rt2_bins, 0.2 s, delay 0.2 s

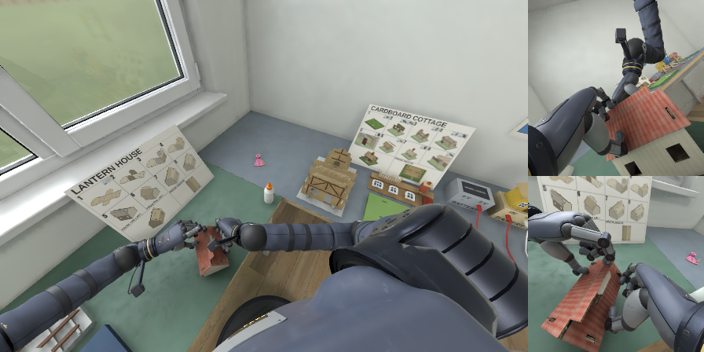R 404 -29 63, 6 41 -91, 100 -10 2, 29, tips 15 17 107, 16 77 107, 6 44 74, -10 40 66, -21 39 60. L 426 13 104, -5 -76 -65, 4 65 -76, 29, tips 16 -16 107, 16 -77 108, 6 -43 75, -10 -40 66, -22 -39 60. Base. Camera 116 -40 691, 56 -34 -75, -52 -86 0

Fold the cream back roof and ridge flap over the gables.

0 128 128 128 128 128 128 177 128 128 128 128 128 129 128 128 128 128 128 128 128 128 128 128 128 129 128 128 128 179 128 127 128 128 128 128 128 128 128 128 128 128 128 128 128 128 128 128
